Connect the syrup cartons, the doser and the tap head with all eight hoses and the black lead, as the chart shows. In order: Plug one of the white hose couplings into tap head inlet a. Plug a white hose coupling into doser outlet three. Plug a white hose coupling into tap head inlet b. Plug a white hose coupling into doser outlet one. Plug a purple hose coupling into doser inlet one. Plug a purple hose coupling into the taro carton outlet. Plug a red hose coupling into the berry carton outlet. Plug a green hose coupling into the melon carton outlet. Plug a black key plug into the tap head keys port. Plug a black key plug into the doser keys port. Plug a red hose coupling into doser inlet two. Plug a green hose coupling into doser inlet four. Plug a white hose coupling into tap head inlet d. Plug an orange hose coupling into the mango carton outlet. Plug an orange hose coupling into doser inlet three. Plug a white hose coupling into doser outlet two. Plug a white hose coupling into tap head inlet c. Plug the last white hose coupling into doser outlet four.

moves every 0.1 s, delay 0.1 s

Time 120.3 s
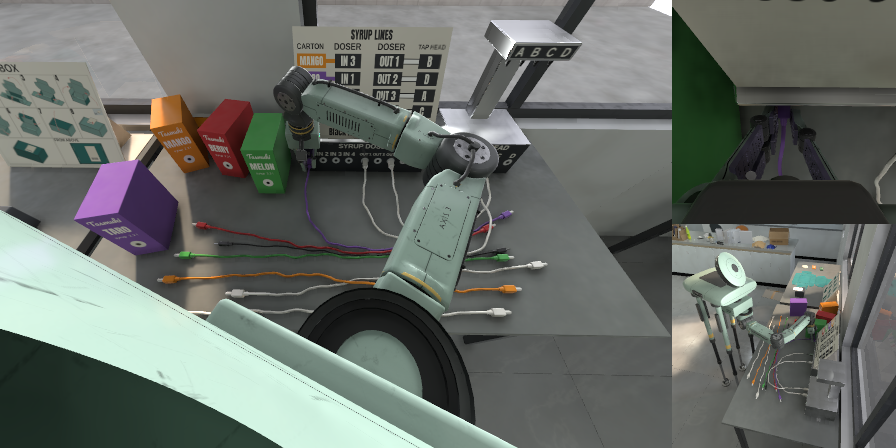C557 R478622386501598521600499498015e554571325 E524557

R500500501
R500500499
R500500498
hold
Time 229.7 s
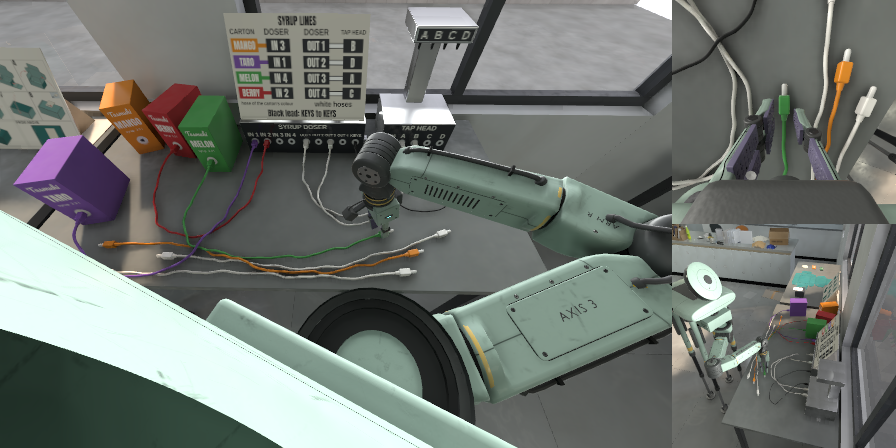C557 R530627329520598507534500406025e592560274 E524557

R500509500
R500508500
R500507500
R500505500
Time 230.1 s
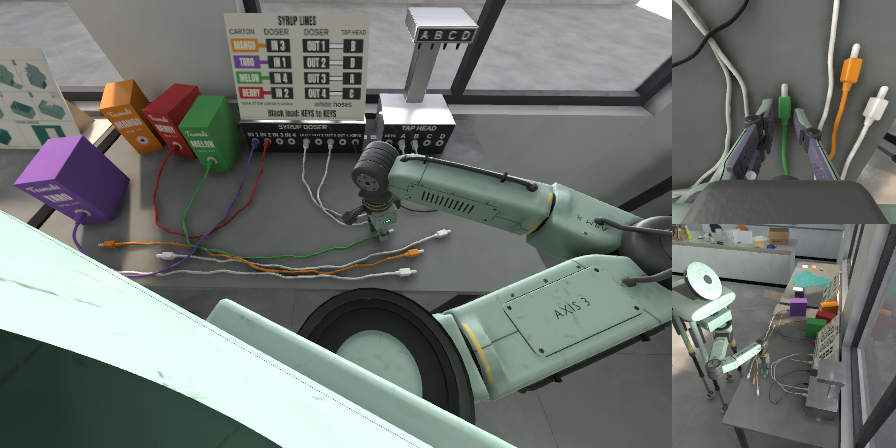C557 R530631329520598507534500406025e592563274 E524557

hold
hold
hold
R500500500500500500484
hold
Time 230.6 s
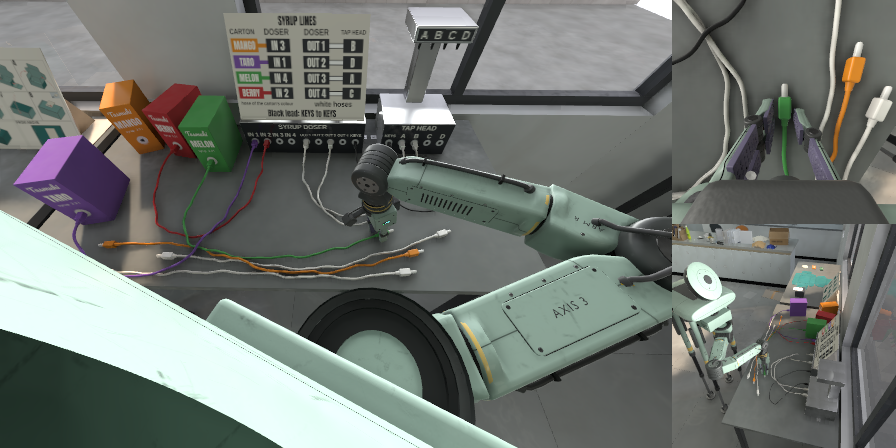C557 R529632329520598507534500406025e592564275 E524557

hold
hold
hold
hold
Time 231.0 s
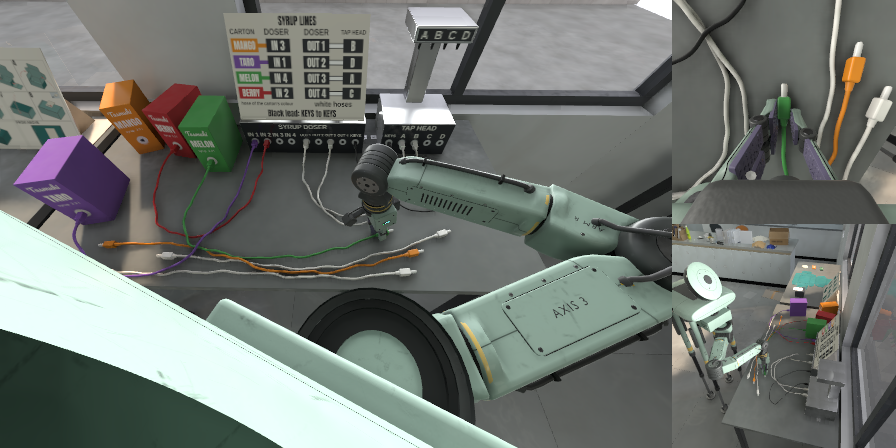C557 R529632329520598507534500406015e592564275 E524557

hold
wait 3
R499495501
R497488502
R491481509500499500500e494487512
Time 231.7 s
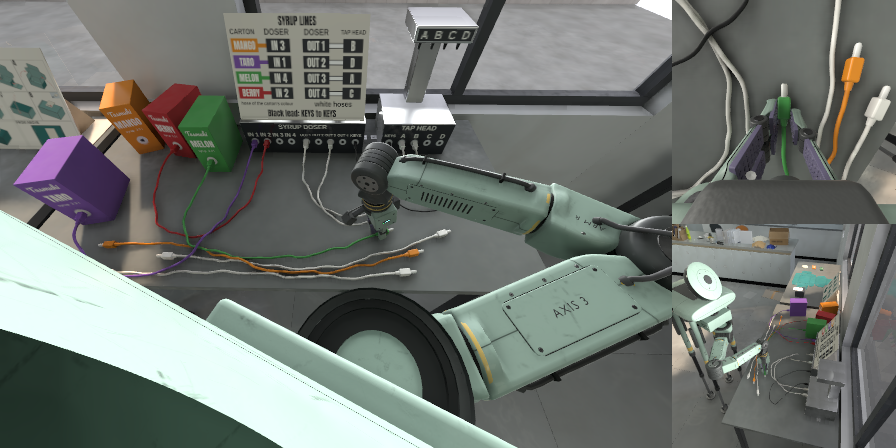C557 R529630329520598507534500406015e592563275 E524557

R483477518500497500500
R472478528500492500500
R463480536500486500500
R459484540500480500500e472493547
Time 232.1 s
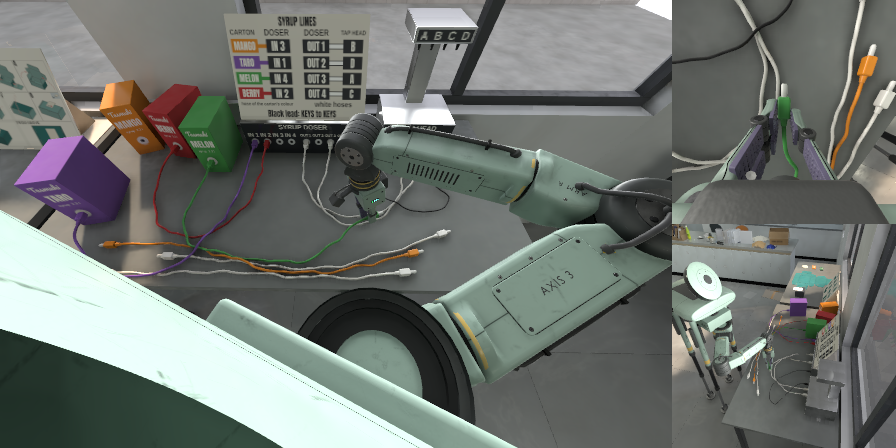C557 R520621339520598509542499409015e587558285 E524557

R458489541501476500500e471494542
R457492543501474501500e469499540
R457494543501474501500e469503537
R458496542501474501500e468505534
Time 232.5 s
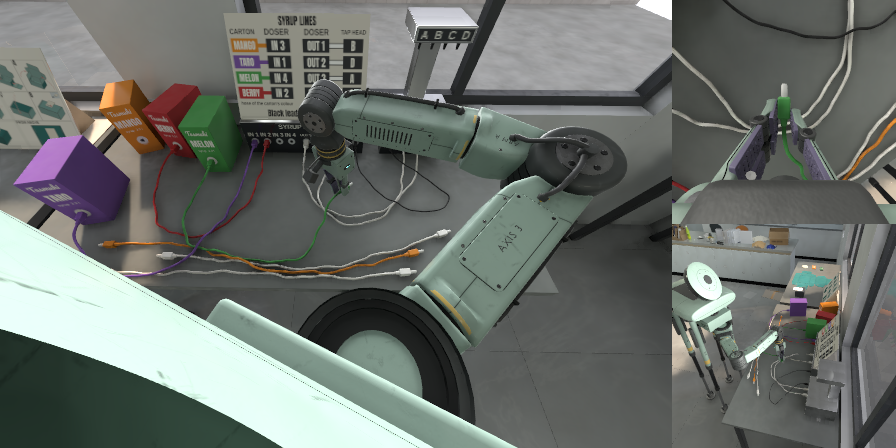C557 R501616357515598514571499430015e574556305 E524557

R457497543501473501500e467506532
R458499543501474500500e467507529
R459500544501474500500e465507527
R460502544501475501500e465508524
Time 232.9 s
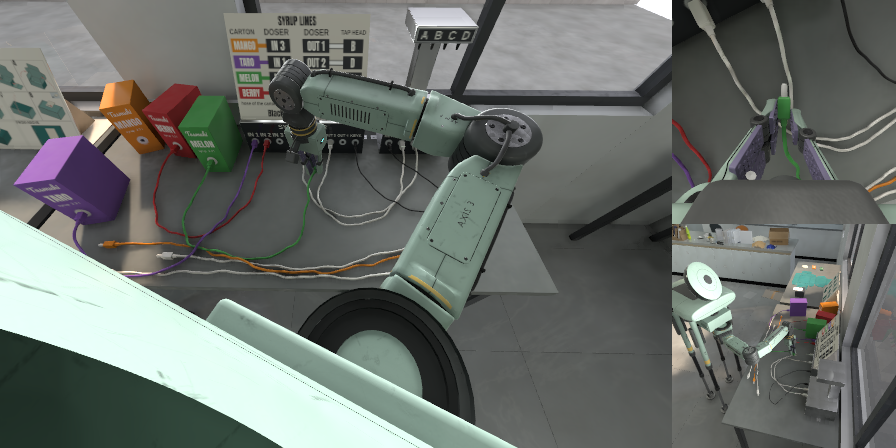C557 R482615376508598519593499463015e559558320 E524557

R461503544501476501500e463507522
R466506541501481501500
R472509536502487500500
R480511529
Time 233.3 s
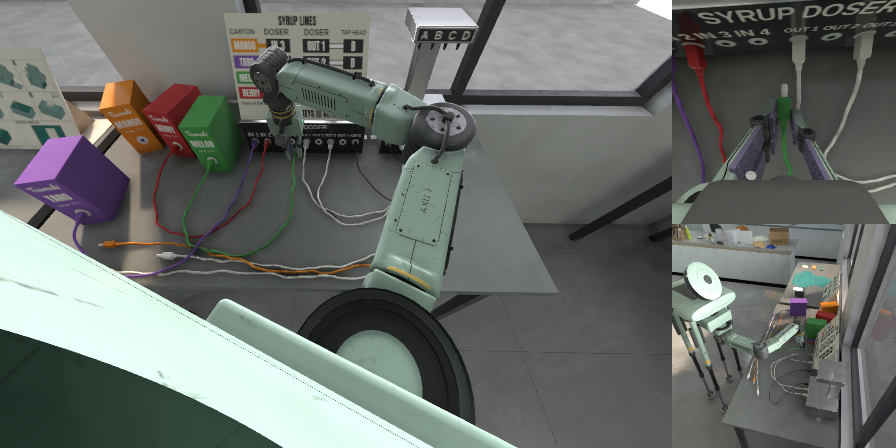C557 R465617396501598520600500496015e538563332 E524557

R487512522501498500500
R494511514
R499508508
R501504504
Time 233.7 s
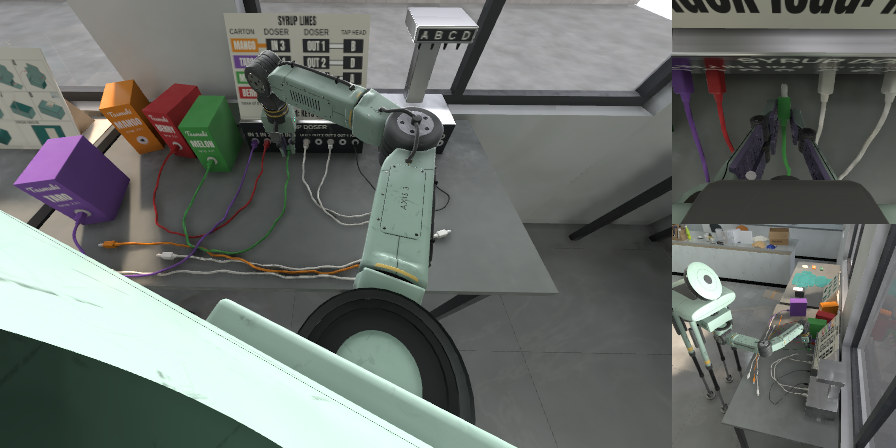C557 R461621402501598521600500498015e532566334 E524557

hold
hold
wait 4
R500500501
R500499503
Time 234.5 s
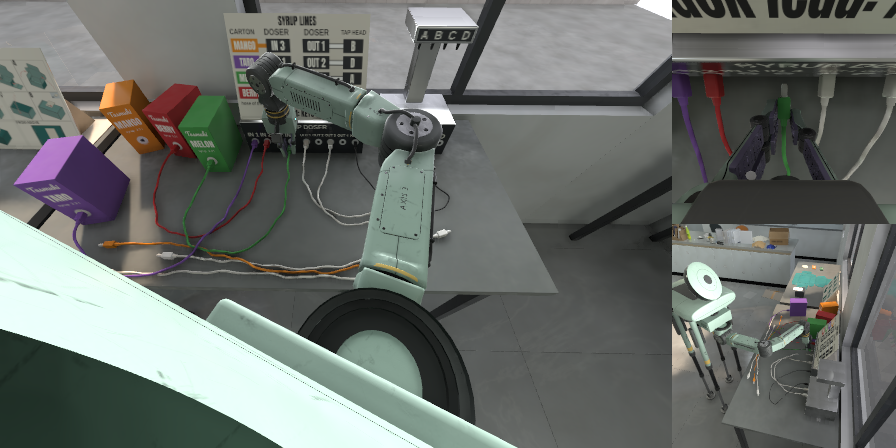C557 R461622403501598521600500498015e531566334 E524557

R500499505
R500499505
R500500505e498498500
R500500505e498498500
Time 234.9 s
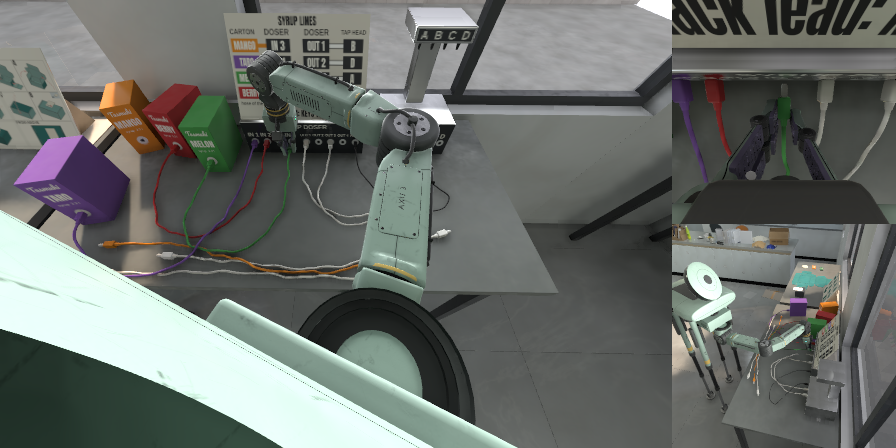C557 R461622405501598521600500498015e530566335 E524557

R500500505e498500500
R500500505e496499501
R500500505501500500500
R501500506
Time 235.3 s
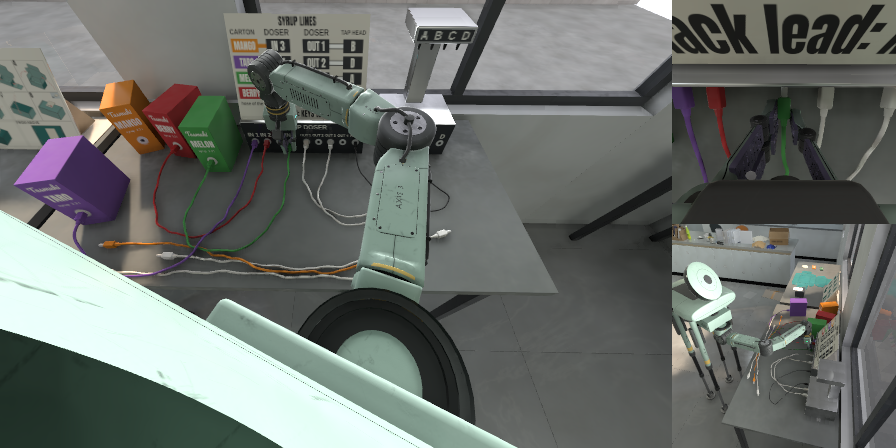C557 R461622407500598521600500498015e529566335 E524557

R501500507
R501500508
R501500507502500500500
R502500508
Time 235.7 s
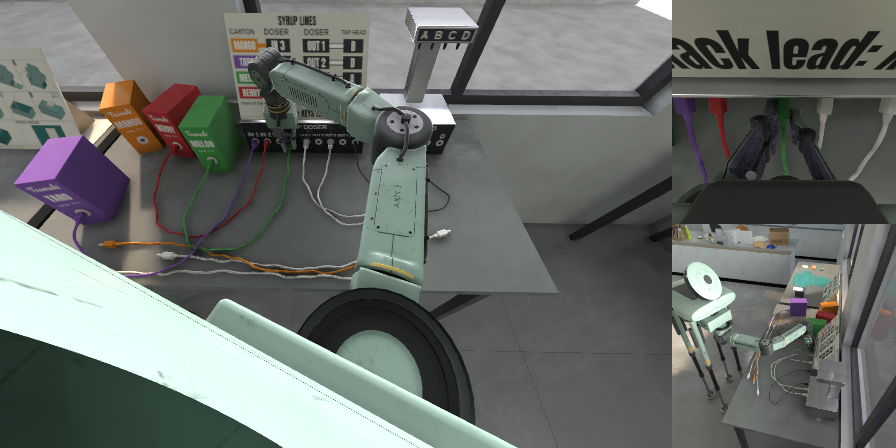C557 R461621409501598521600500498015e528566335 E524557

R502500510
R503500511
R503500510
hold
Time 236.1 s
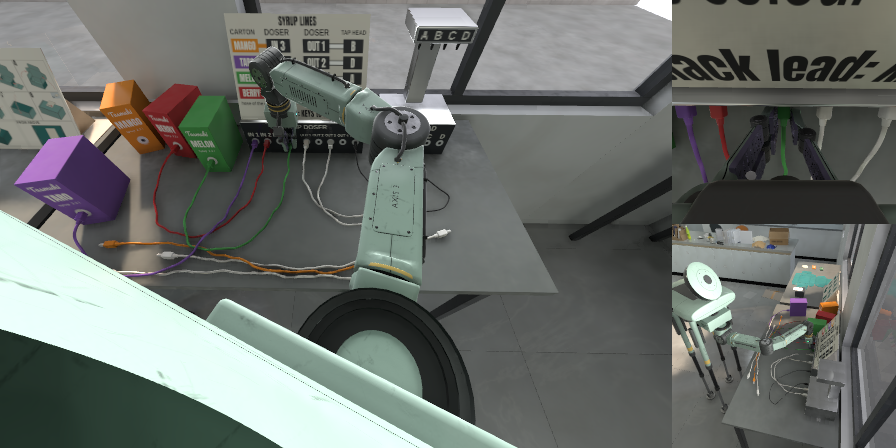C557 R461622410500598521600500499015e527566336 E524557

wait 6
R501500505
R500500503501501500500
R500500501
R500500499
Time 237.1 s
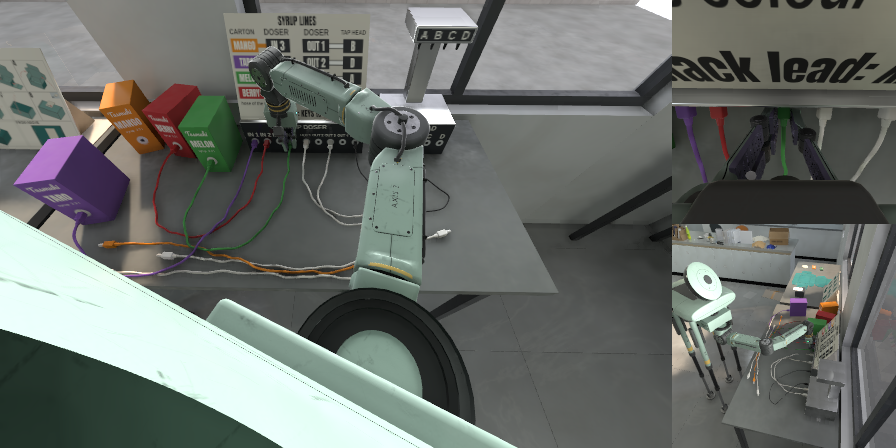C557 R461622410500598521600500498015e527566336 E524557

R501500498
R500500498500501500500
hold
hold
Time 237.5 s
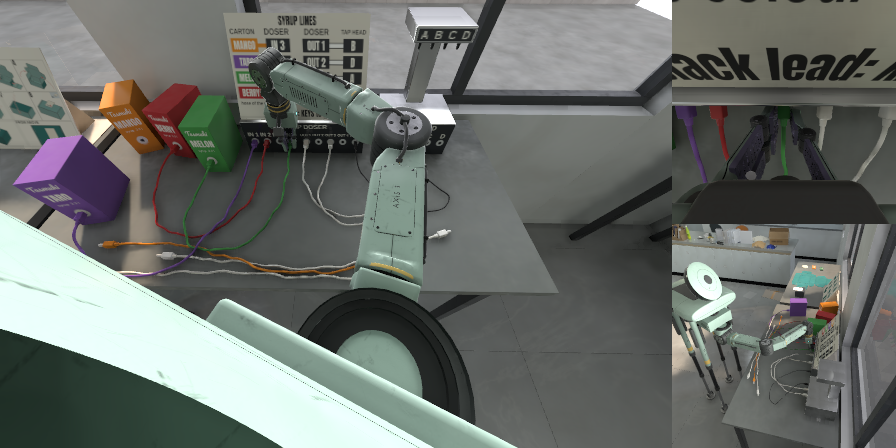C557 R461622410500598522600500498015e528566335 E524557

R500500500500500500500
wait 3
R500500499500500500510
hold
hold
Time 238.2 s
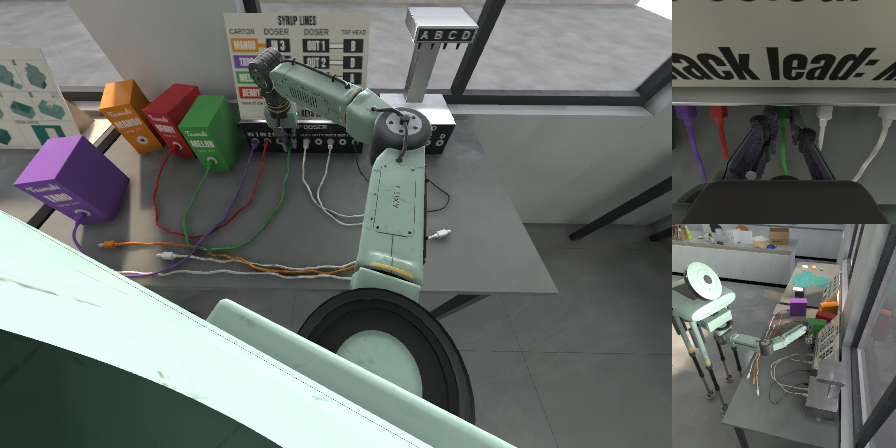C557 R461622410500598522600500498016e528566335 E524557

hold
hold
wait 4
R500494497
R500488493499500500500
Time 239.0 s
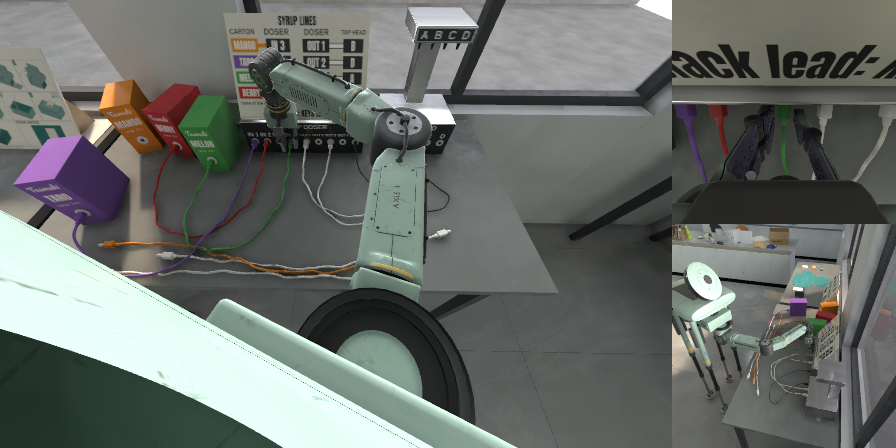C557 R461622410500598522600500498025e528566335 E524557

R501484484
R501483476
R502487473500502500500
R506493473500504500500e518492493
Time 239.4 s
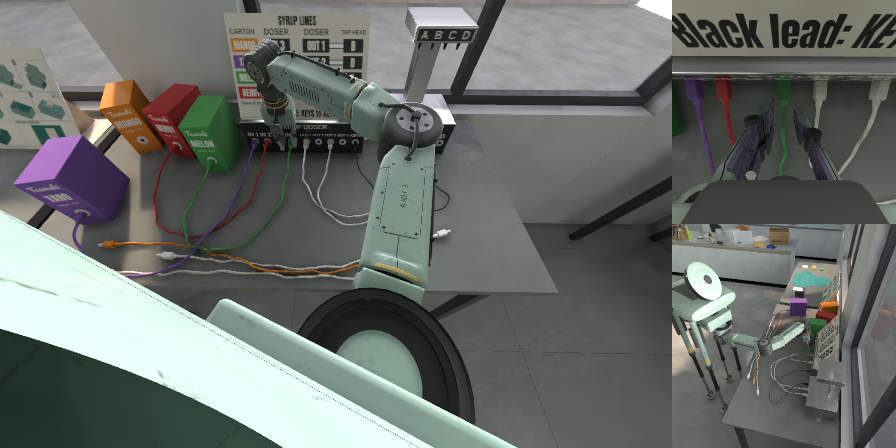C557 R461615403500598522600500498025e532563334 E524557

R517498471499506500500e525492490
R530499468499509500500e535495485
R542500465499512500500e543496479
R549501464499514500500e546497474
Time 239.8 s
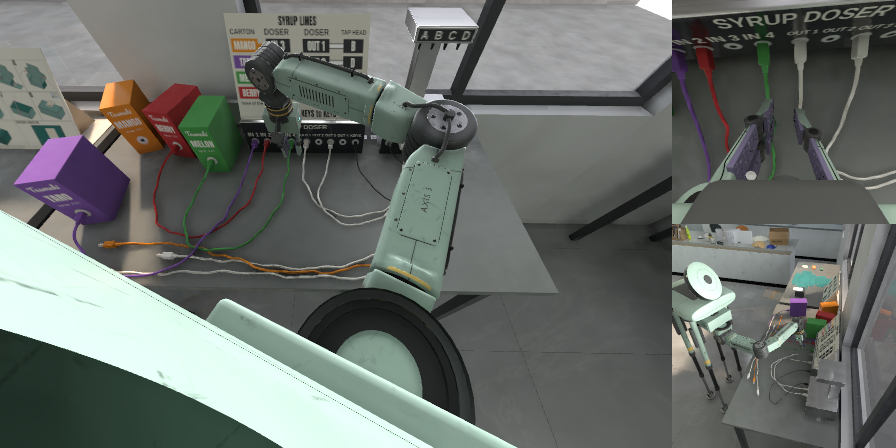C557 R468613390502598522599500488025e544560329 E524557

R554501464499517500500e547497469
R554501466499517500500e545499466
R555502467499517500500e542498463
R557502467499518499500e541498459
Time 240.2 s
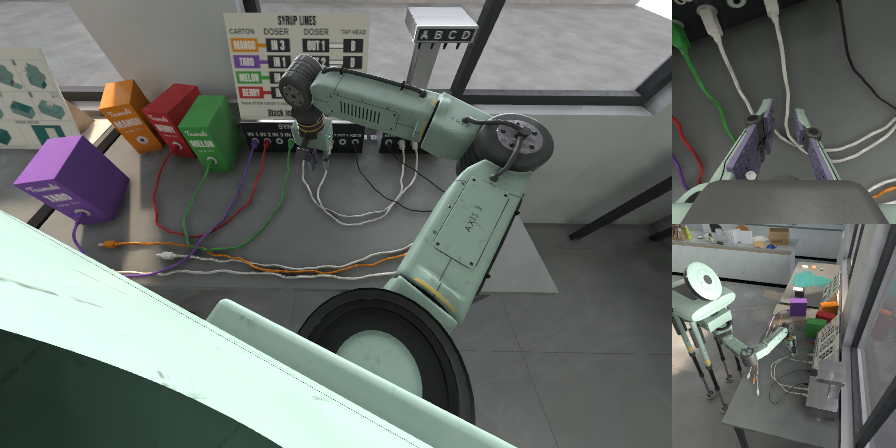C557 R490613374507598521594501466025e564559316 E524557

R555502468499517499500e536500458
R555503469498517500500e534502455
R556503469498517500500e531501452
R556503469499517500500e527501449
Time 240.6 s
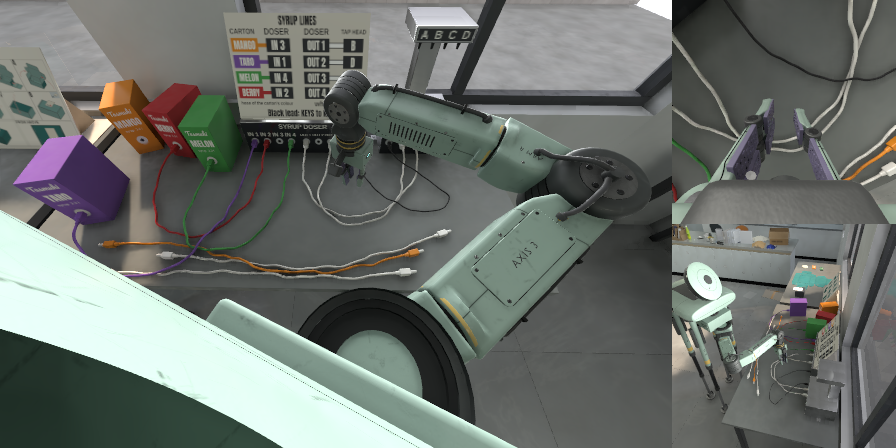C557 R515614360512598518582501442025e581559296 E524557

R557503468499518499500e525503446
R555504469499517499500e520505447
R554505469499517500500e516504445
R553506469499517500500e512504445
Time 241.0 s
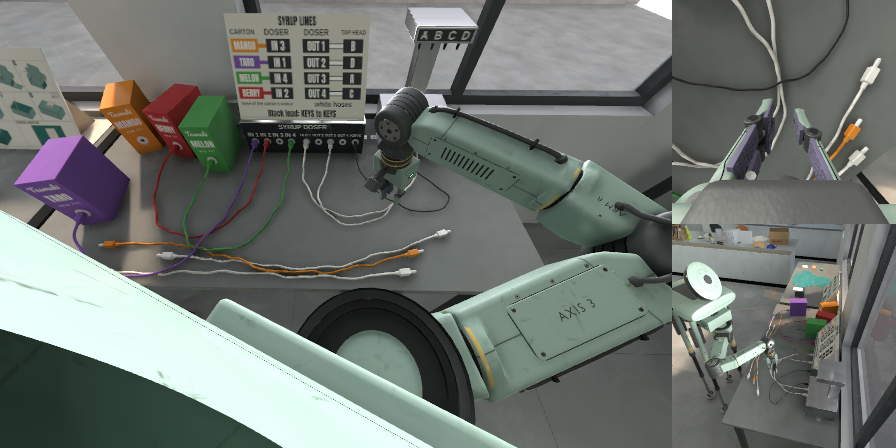C557 R540616346516598514564500423025e592561272 E524557

R550507471500517499500e507505451
R542507474500515499500e504505457
R534507479499513500500e502504466
R526507484499510500500e500503477
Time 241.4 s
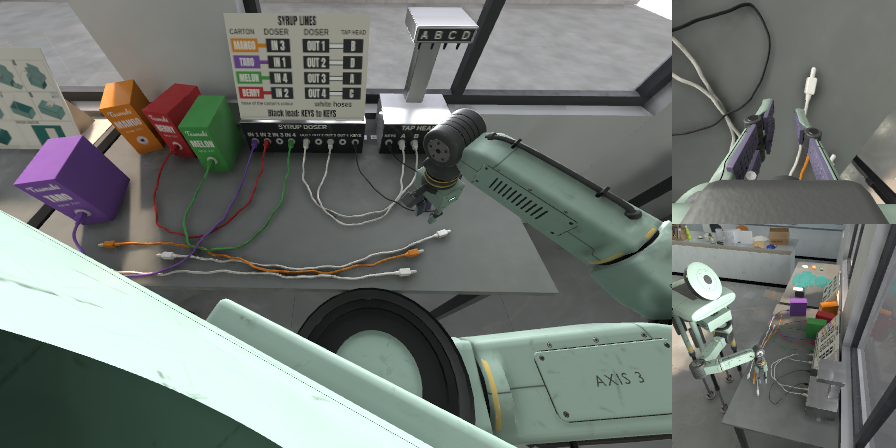C557 R563619332519598509541500409025e596564246 E524557

R517506490499507499500
R510504493500504499500
R504502497
hold
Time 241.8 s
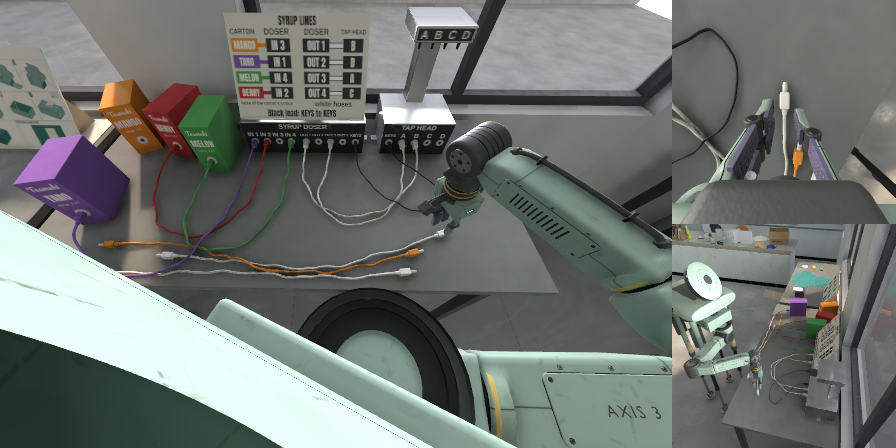C557 R569621328520598507533500406025e596565242 E524557

hold
hold
hold
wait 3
R500505501
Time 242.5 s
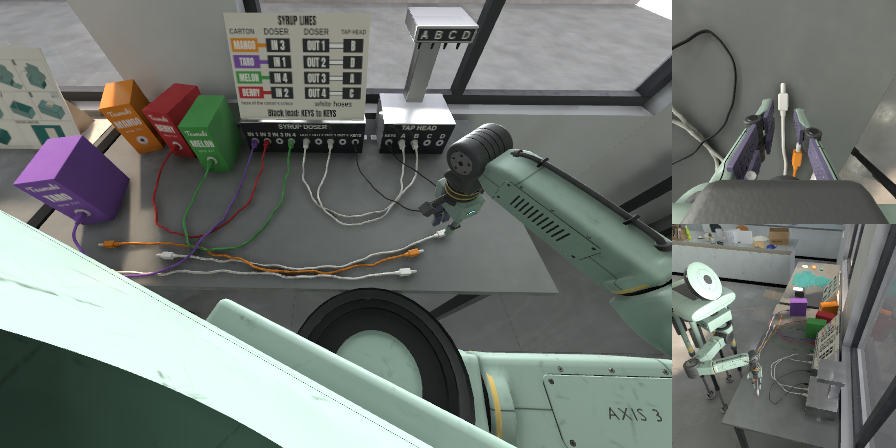C557 R570621327521598507533500406025e596565242 E524557

R500510502
R500513502
R500513501
R500513500
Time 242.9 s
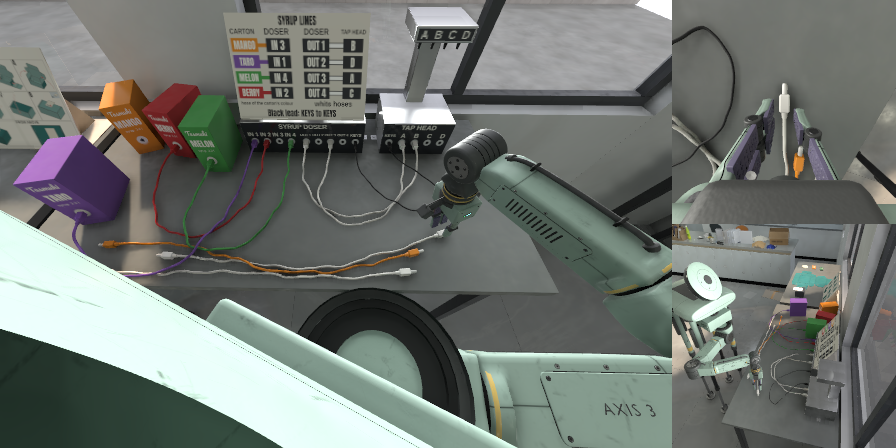C557 R570625328521598507533500406025e596567243 E524557

R500511500
R500509500
R500508500
R500506500
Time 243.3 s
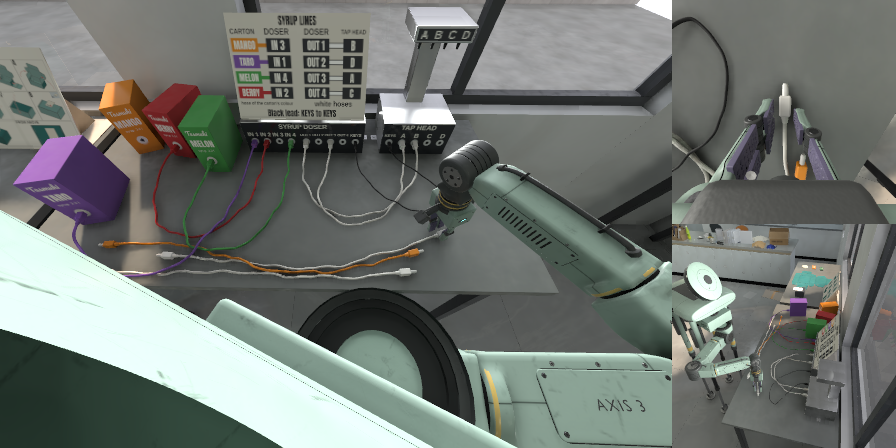C557 R570630328521598507533500406025e596569243 E524557

R500505500
hold
hold
hold
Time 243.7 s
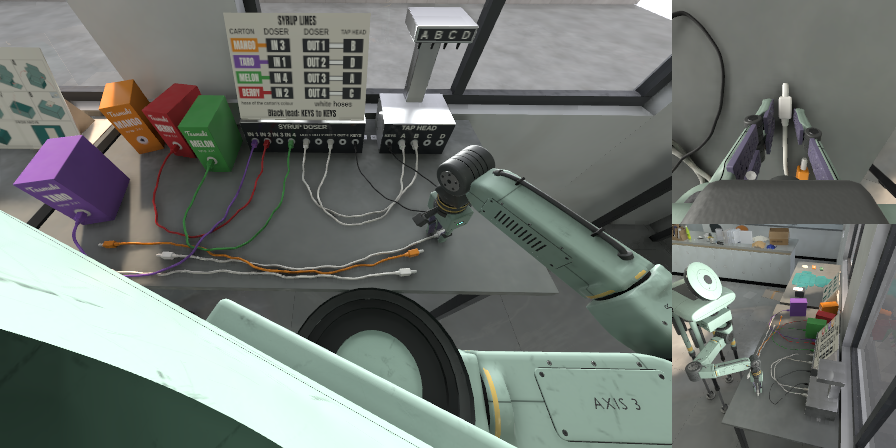C557 R570632328521598507533500406025e596571243 E524557

R500500500500501500484
hold
hold
hold
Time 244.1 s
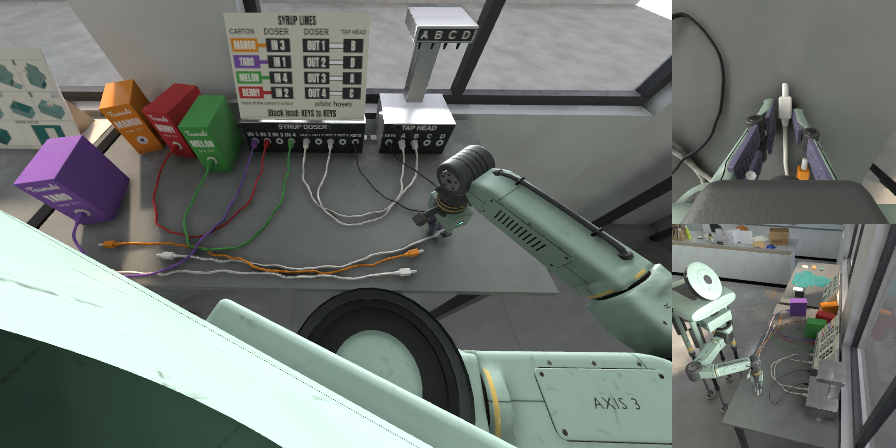C557 R570632328521598507532500405015e596571243 E524557

hold
hold
hold
hold
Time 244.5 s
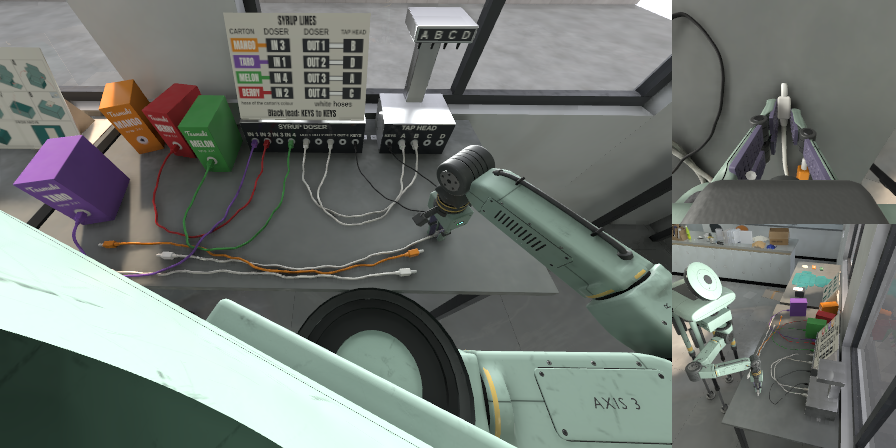C557 R570632328521598507532500405015e596571243 E524557

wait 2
R501494500e500493498
R503487501
R509478503500499500500
R518471506500497500500
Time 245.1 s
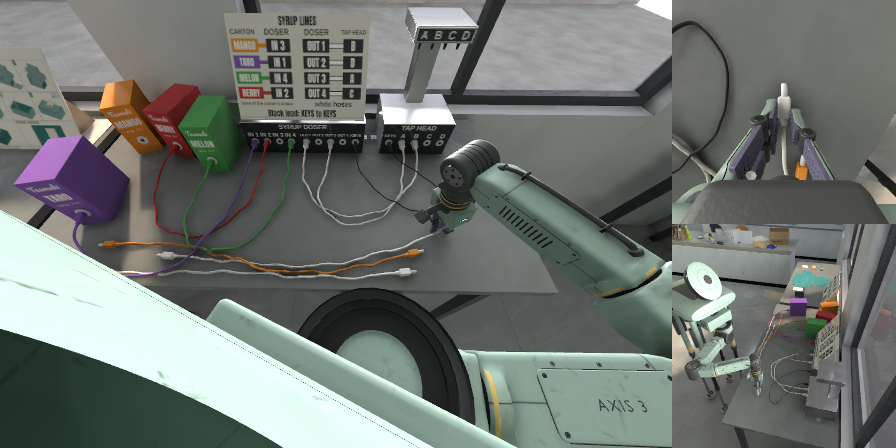C557 R571628329521598507532500405015e596569243 E524557

R532469512500493500500
R544471516499489500500
R552476518500484500500e499494499
R556480521501479500500e500497500
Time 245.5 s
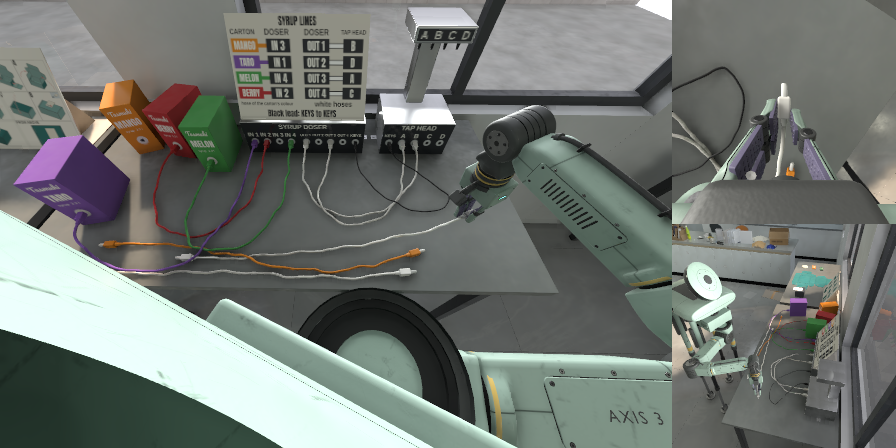C557 R586615334519598509545500410015e596565241 E524557

R554485524501477499500e500498509
R549488528500477499500
R538491533500477498500
R524494538501476499500
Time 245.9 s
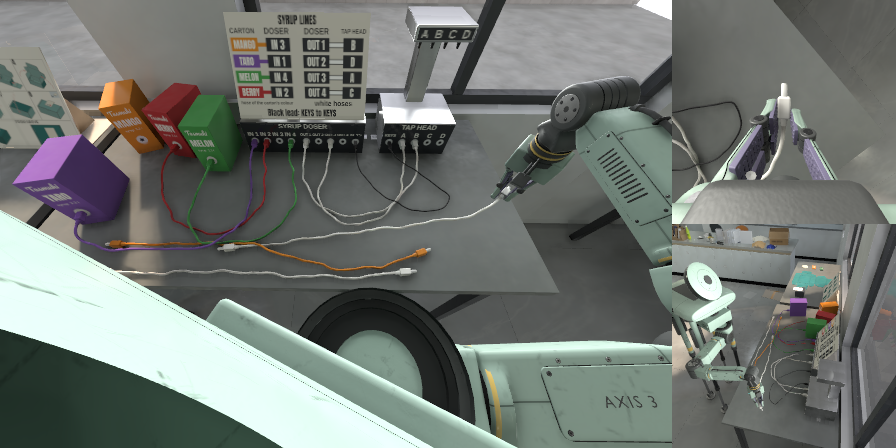C557 R609608345513598514572500431015e596563246 E524557

R507499544501476499500e498502538
R492502549501477499500e495499541
R478506552501477499500
R469508551501477499500
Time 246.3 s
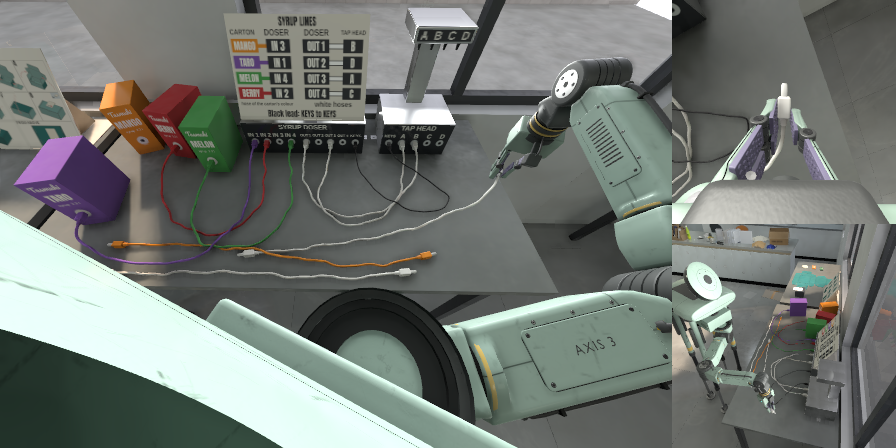C557 R609609368507598519593501464015e594565268 E524557

R465510551501478499500
R465513549501480499500e485505545
R470516543501485500500e484504540
R475517538501490500500
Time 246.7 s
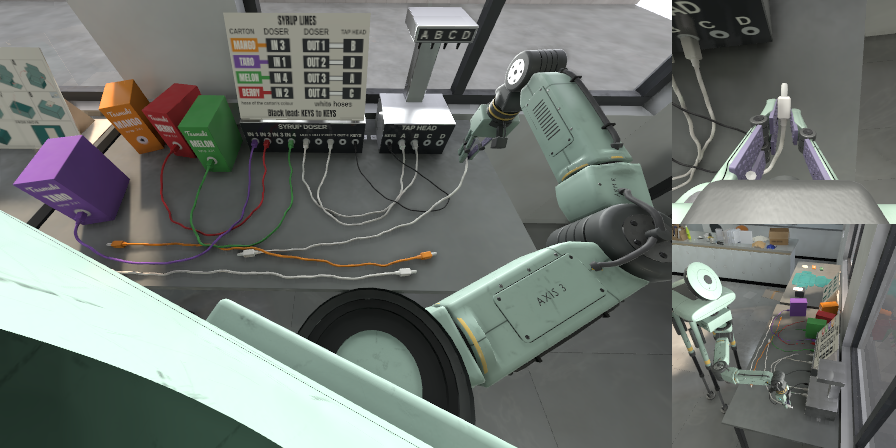C557 R596613387502598521600500491015e589567283 E524557

R483517530501495500500
R489516523500498499500
R495513514
R498510508
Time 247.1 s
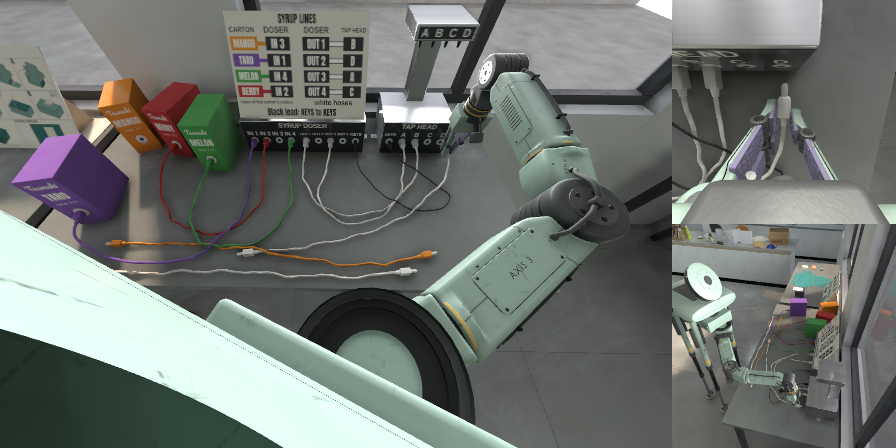C557 R589620399500598521600500498015e582570297 E524557

R500505503
hold
hold
hold
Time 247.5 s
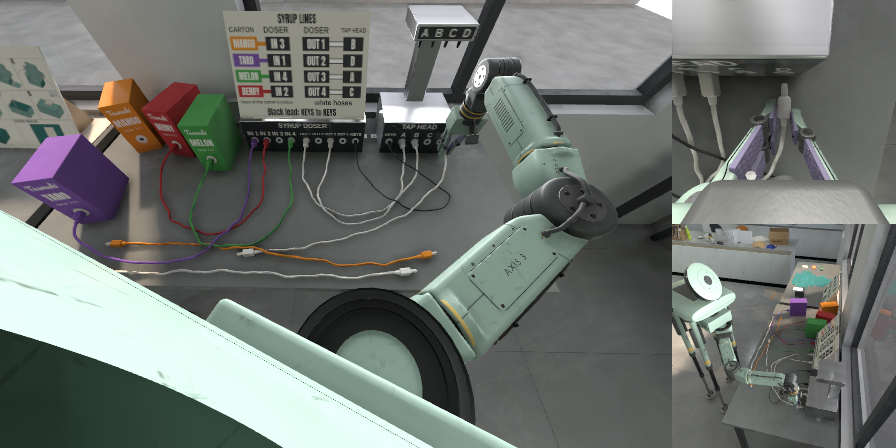C557 R589621400501598521600500498015e582571298 E524557

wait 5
R500499501
R499499503
R499499505
R500499506
R501499505
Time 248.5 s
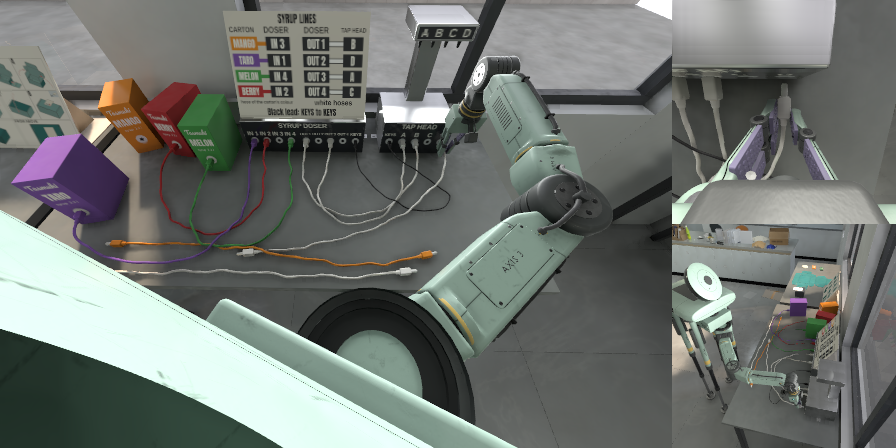C557 R589621402501598521600500498015e580571300 E524557

R500500505
R500500506
R500500506
R500500505
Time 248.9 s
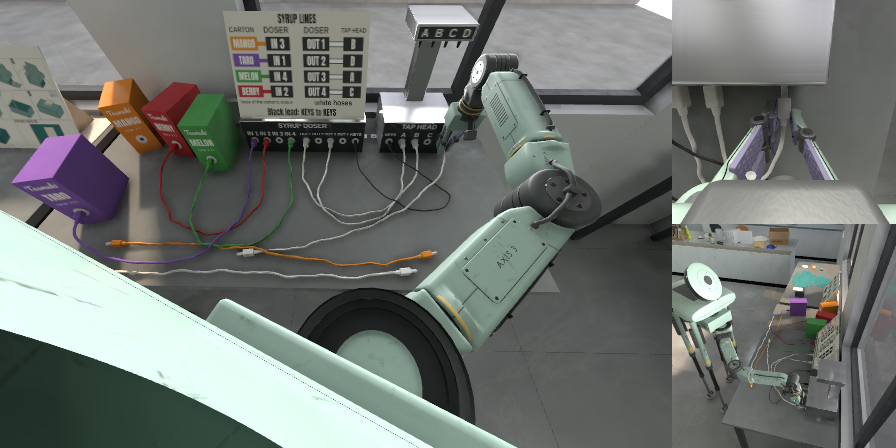C557 R589621404501598521600500498015e579571302 E524557

R500500506
R500500507501500500500
R500501508502500500500
R500500507
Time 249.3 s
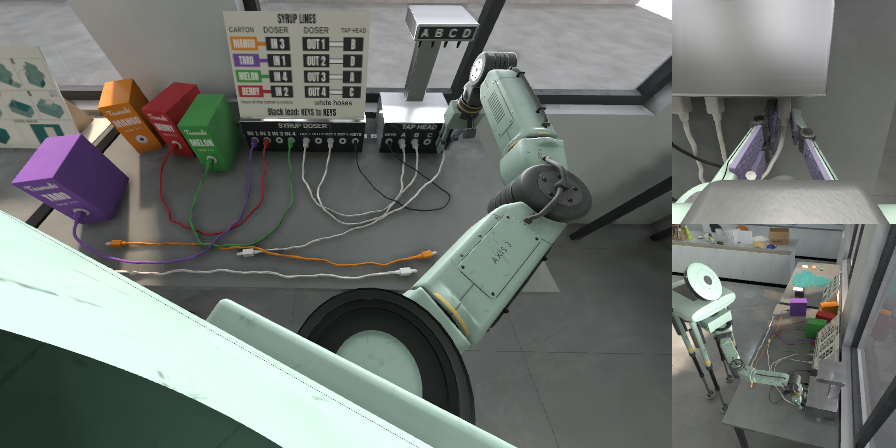C557 R589620406500598521600500498015e577571304 E524557

R499500508502500500500
R498500510
R497500511
R497500510
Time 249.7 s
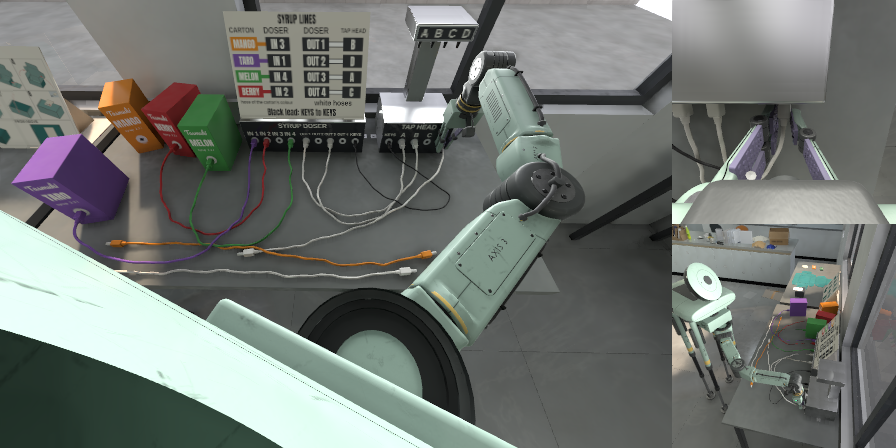C557 R589621407500598521600500497015e576571306 E524557

hold
hold
R499500505
R501500503502499500500
R500500500501500500500
